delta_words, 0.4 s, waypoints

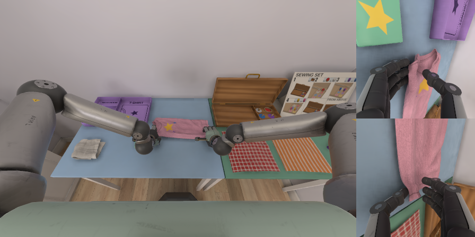R 183 631 370, 0 74 67, -6 -67 74, 28, tips 0 -24 145, 23 22 146, 0 22 147, -23 21 146. L -138 631 375, 0 74 67, 1 -67 74, 28, tips 0 24 145, 23 -22 146, 0 -22 147, -23 -22 147. Base. Head 0 52. Camera 1444, 0 79 62, 100 0 0

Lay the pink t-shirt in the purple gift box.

R up 21 near 45 tipnear 4 open 1t500499500i500500500m500500500r500500500 L up 22 near 45 tipnear 4 close 1t500500500i500500500m500500500r500500500 B500500500
